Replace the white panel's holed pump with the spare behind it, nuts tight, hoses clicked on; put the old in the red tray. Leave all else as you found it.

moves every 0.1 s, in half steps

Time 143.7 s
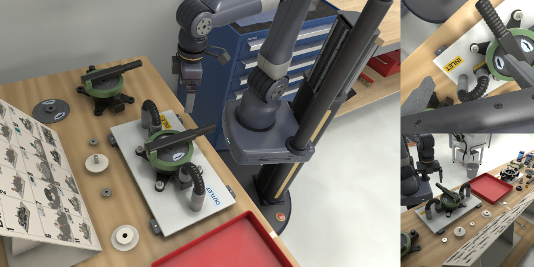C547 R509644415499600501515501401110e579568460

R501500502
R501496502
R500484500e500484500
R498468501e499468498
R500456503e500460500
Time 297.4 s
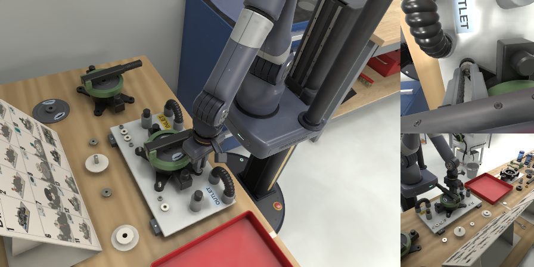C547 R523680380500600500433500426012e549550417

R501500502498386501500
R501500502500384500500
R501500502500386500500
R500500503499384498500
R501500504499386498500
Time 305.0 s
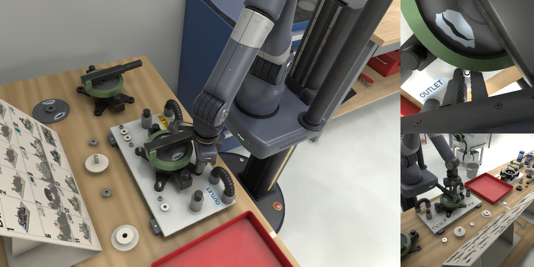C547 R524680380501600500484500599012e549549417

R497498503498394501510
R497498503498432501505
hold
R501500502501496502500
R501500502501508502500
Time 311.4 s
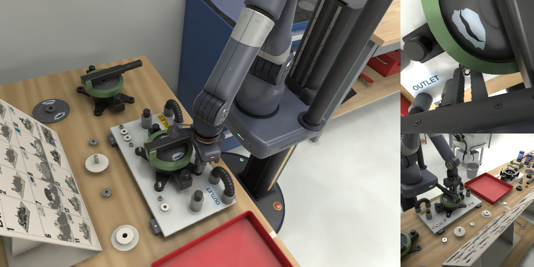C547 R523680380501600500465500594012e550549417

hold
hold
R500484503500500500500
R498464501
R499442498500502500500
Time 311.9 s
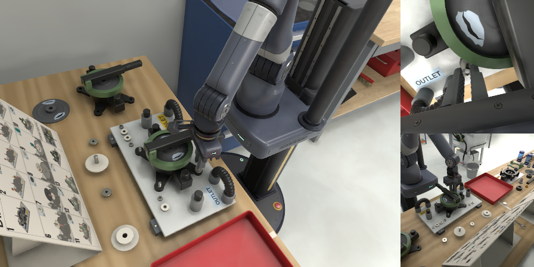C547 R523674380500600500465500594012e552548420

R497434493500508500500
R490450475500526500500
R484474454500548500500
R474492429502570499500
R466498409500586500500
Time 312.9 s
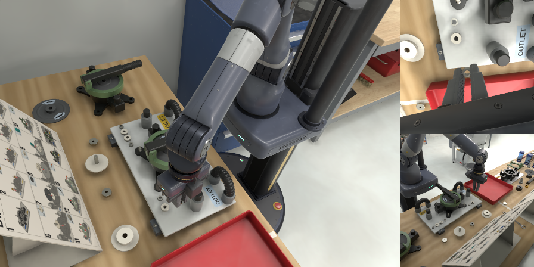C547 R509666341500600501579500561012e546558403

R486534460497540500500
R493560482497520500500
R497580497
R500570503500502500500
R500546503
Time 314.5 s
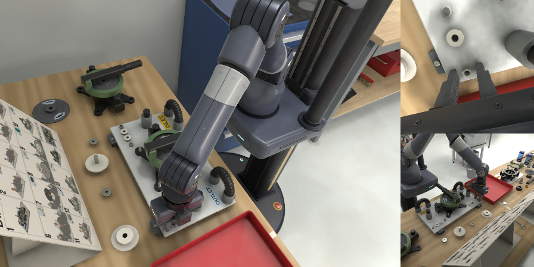C547 R508685337501600500587499550028e540569392

R500434503
R502414506
R505422516500496500500
R511444532500492500500
R520468561500488500500
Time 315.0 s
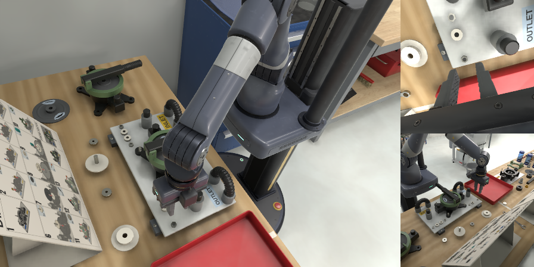C547 R509666341500600500585500552028e545560401

R529488584500484500500
R535496598500480500500
R537498601500478500500
R537498601500478500500
R535502600500480500500
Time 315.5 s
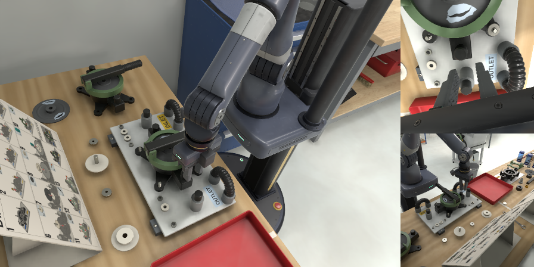C547 R518665366500600499574500567028e552548418

R529510584500484500500
R523524564502486499500
R514550537
R504570515501498502500
R501564504
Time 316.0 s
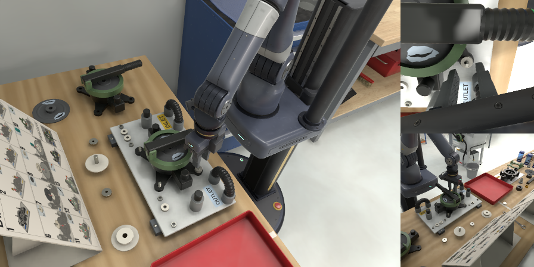C547 R523675380500600500567500574028e552548420

R500542503500500500500
R500524503
R500512500
R500506500
hold
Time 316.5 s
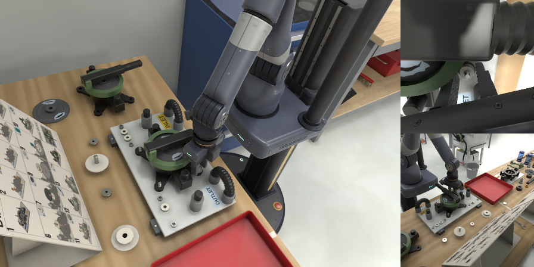C547 R523683380500600500567500574028e548551415

hold
R500498503500500500487
hold
R501500502
hold
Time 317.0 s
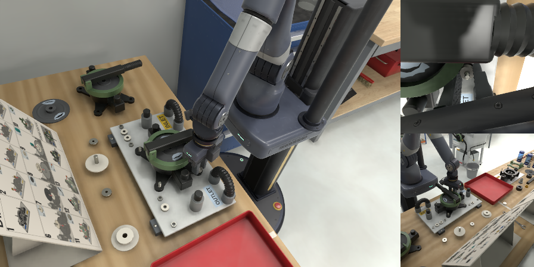C547 R523683380500600500567500574020e548551415

hold
R500500503500500500494
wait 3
R500486500
R500468500
R501442502
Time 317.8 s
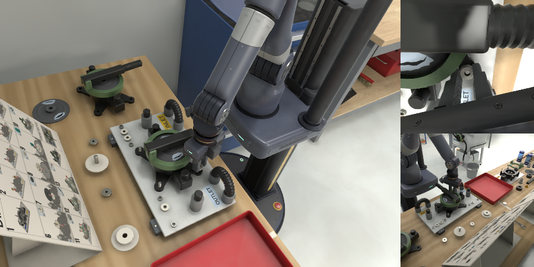C547 R523679380500600500567500574020e550549417

R499426498
R492434486500504500500
R481456467500508500500
R470476440500514500500
R460492422500520500500
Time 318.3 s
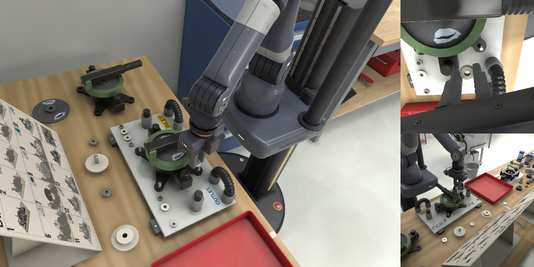C547 R518665370500600500573500569020e554546422

R454500411499522498500
R454500411499522498500
R455500413500522500500
R460504419498520501500
R470520437498516501500
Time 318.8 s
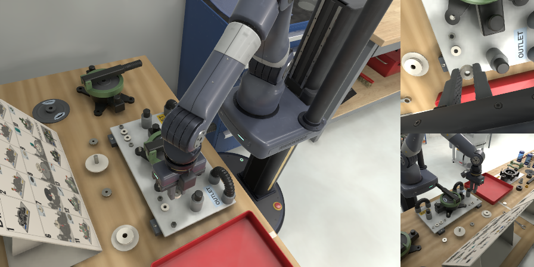C547 R507666347500600500585500553020e545557406

R480538462498510501500
R490562485
R497576497
R501564502
R501542504
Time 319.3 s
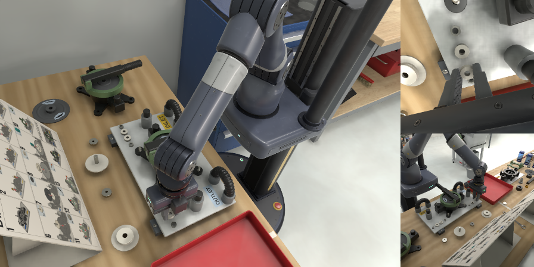C547 R505682343500600500586500550020e539566396

R501522504
R500512503
R500504503
R500500503500500500510
R500500503500500500508
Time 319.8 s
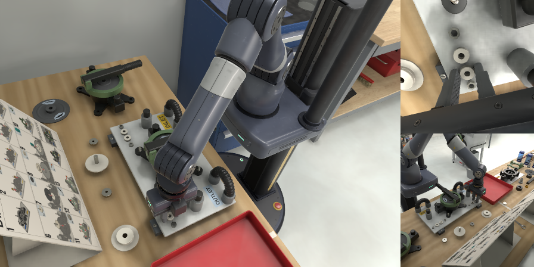C547 R505685343500600500586500550028e538568395

R501500502
hold
hold
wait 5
R500482503
R500462503
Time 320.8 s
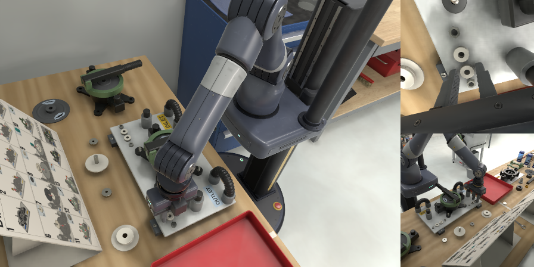C547 R505683343500600500586500550028e538567395

R500434503
R503412503
R503402503
R501404504500502500522
R498426517500514500500
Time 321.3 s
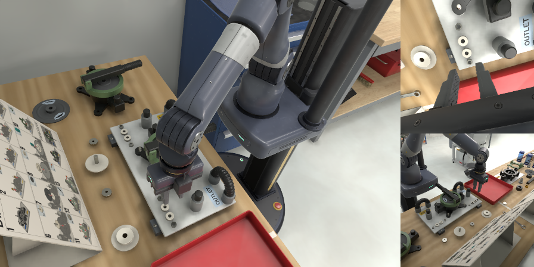C547 R505659344500600500587501548033e544558404

R496450534500532500500
R498474558502554499500
R496486578502576499500
R496492591500588500500
R496492593500592500500
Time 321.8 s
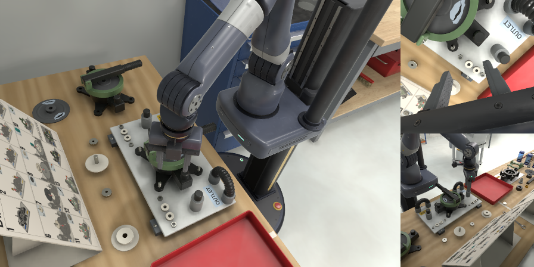C547 R504654362500600500599500486050e548550417

R497492595502594499500
R496492593502592499500
R495494589500588500500
R496494578500578500500
R497496557502556499500
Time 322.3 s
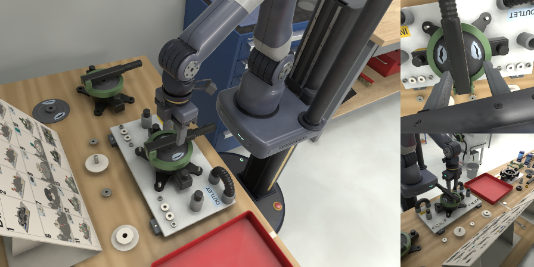C547 R503652385500600499559499419050e553544431

R498496535502534499500
R500498516503516500500
R499498506501504502500
R501500502
hold
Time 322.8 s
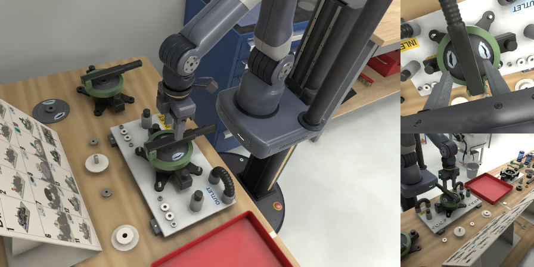C547 R502652388500600500550500413050e554543434

R500502500
R498518501
R498536501
R498544501
R500542500
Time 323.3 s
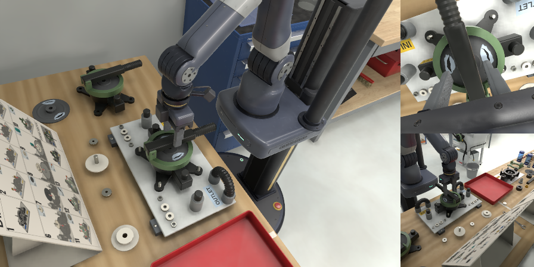C547 R502660388500600500550500414050e551545431

R500530500
R501516502
hold
R500502503
R500500503500500500460
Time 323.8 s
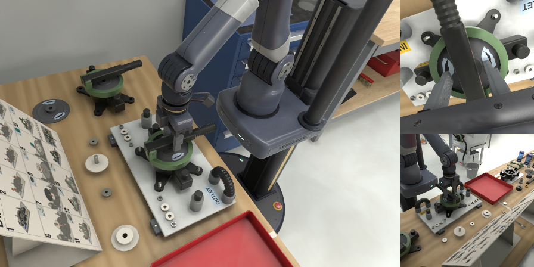C547 R502663388500600500550500414048e548546429

R501500502500500500460
R500500500500500500460
R500500500500500500466
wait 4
R500496503
R500490503
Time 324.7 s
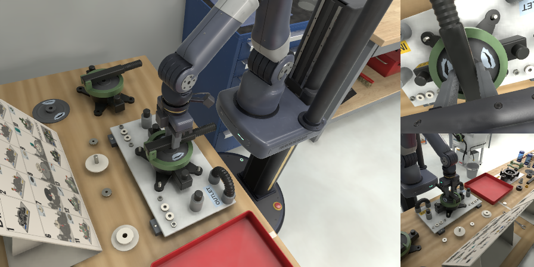C547 R502663388500600500550500414029e548546429

R500480503
R498470501
R498464501
R498454501
R498430501
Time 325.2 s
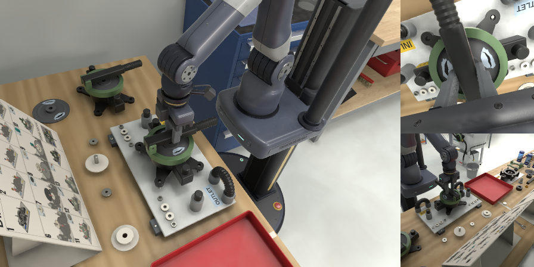C547 R502656388501600500550500414029e552544432

R500412500
R507418484
R515438465
R525466439
R533486417499498498500
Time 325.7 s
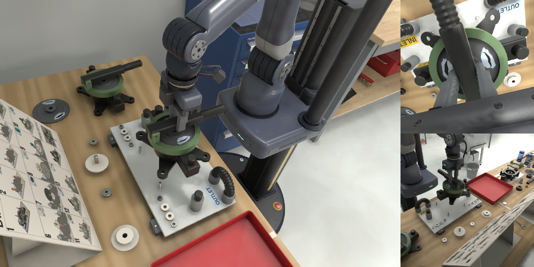C547 R504639383500600501550501413029e558542435

R539496407
R537496406
R537496406
R539496407
R539496405498498501500
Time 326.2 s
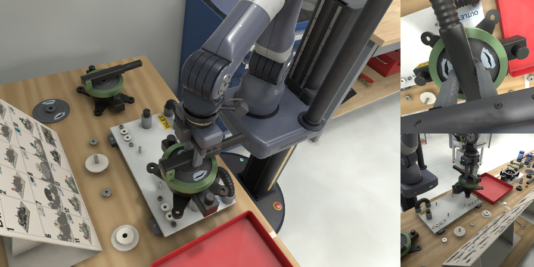C547 R516639354501600500551500414029e556546421

R539496405
R539496405
R539494405
R539494405
R539496407
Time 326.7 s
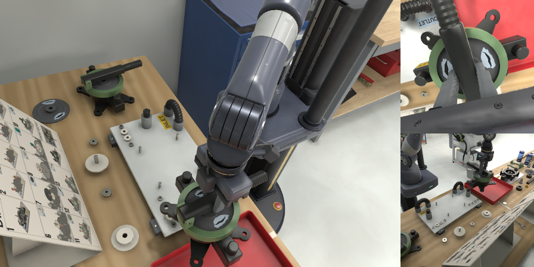C547 R525639330500600500551500414029e556555403

R539496407
R539496407
R535510413500498500500
R530526425
R521552450
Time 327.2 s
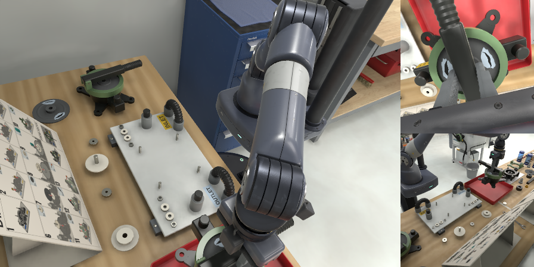C547 R536641304500600501552501415029e557571384

R511570476497500500500
R503560495
R500536503
R501514504
hold
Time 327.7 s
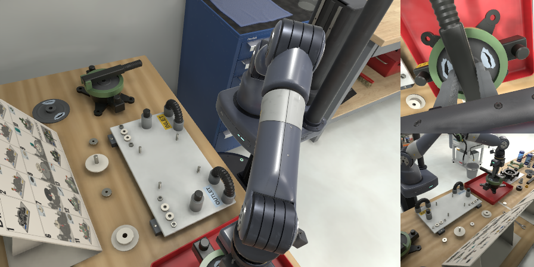C547 R538656299500600500552500415029e557576379

hold
hold
R500504503
R501516504
R501534504
R500542503
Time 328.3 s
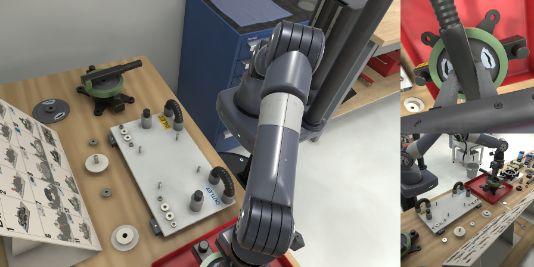C547 R538660299500600500552500415029e556577379

R500538503
R501522504
R501512504
R503508503
R501506502
